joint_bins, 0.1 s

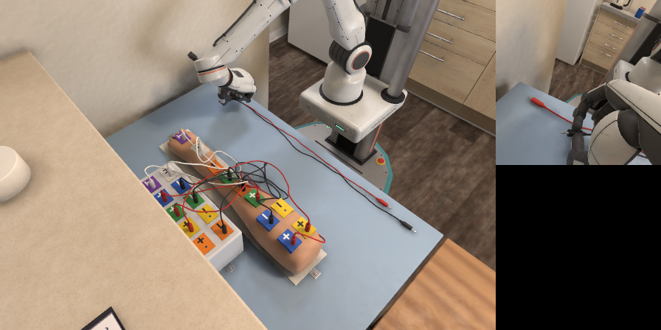R joints 16 21 105 -53 105 144, 435 -227 29, 3 -25 -97, -100 1 -4, 0, tips 24 53 154, 34 77 155, 9 62 90, -14 59 81, -31 59 73. Torso joints 361. Base. Camera 1013 553 860, -39 -48 -79, -74 67 -3

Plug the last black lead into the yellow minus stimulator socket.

131 117 129 149 120 128 0 128 129 127 128 128 128 128 128 128 128 128 128 128 128 128 128 128 128 128
